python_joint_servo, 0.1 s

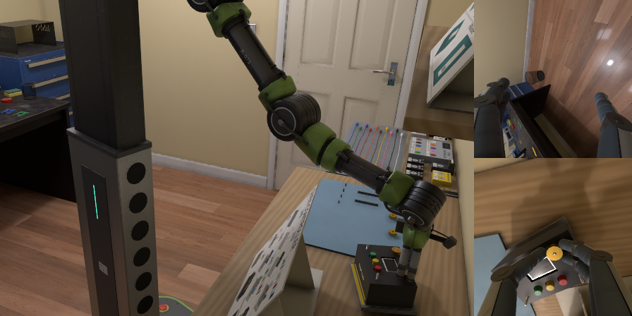R joints 87 37 40 40 -86 74, 181 -786 948, 1 0 -100, -98 -22 0, 19, tips 0 -18 146, 12 17 147, -12 19 147. L joints 81 -1 88 0 -83 -46, 217 646 918, 54 41 -74, -62 -40 -67, 126, tips 0 75 145, 12 -74 147, -12 -74 147. Torso joints 822. Base. Camera -751 -1027 1620, 69 59 -41, 66 -75 3
right.servo_j([1.518, 0.642, 0.701, 0.693, -1.504, 1.293])
right.gripper.move(0.019)
right.move_thumb(0.000, -0.018, 0.146)
right.move_index(0.012, 0.017, 0.147)
right.move_middle(-0.012, 0.019, 0.147)
left.servo_j([1.407, -0.023, 1.532, 0.002, -1.451, -0.803])
left.gripper.move(0.126)
left.move_thumb(0.000, 0.075, 0.145)
left.move_index(0.012, -0.074, 0.147)
left.move_middle(-0.012, -0.074, 0.147)
torso.move(0.822)
base.move(0.000, 0.000, 0.000)

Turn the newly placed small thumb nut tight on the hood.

right.servo_j([1.517, 0.629, 0.726, 0.696, -1.486, 1.335])
right.gripper.move(0.016)
right.move_thumb(0.000, -0.016, 0.144)
right.move_index(0.012, 0.015, 0.146)
right.move_middle(-0.012, 0.016, 0.145)
